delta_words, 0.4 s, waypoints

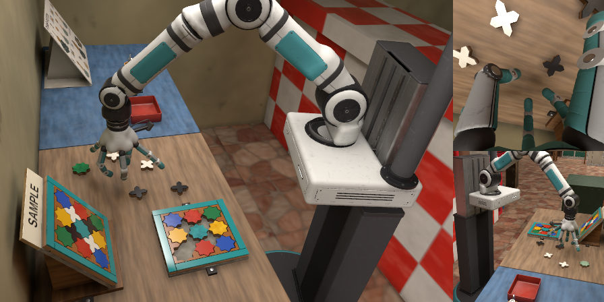R -237 742 894, 1 100 0, -25 0 -97, 54, tips 0 -35 146, 113 -37 129, 21 28 146, -21 28 147, -113 -36 129. Base. Camera 814, 6 58 81, 99 -10 0

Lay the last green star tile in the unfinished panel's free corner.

R left 135 down 15 away 53 cw 7 tipleft 1 open 1t500500500i500500500m500500500r500500500l499500499
